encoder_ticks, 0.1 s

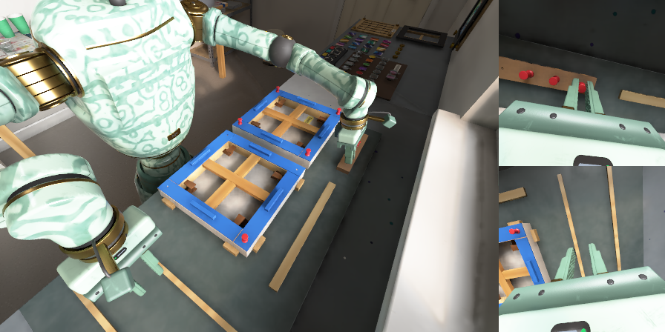R joints 121 66 -106 105 120 -97 68, 526 -361 159, 21 -1 -98, 1 -100 2, 27. L joints 90 21 -75 49 95 -92 55, 713 220 55, 27 0 -96, -1 -100 -1, 13. Torso joints 255. Base. Camera 720 -350 562, -36 54 -76, 82 57 1
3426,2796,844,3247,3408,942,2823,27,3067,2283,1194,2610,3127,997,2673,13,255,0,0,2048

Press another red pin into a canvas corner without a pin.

3426,2797,844,3247,3408,942,2823,27,3092,2302,1204,2673,3163,940,2698,0,255,0,0,2048
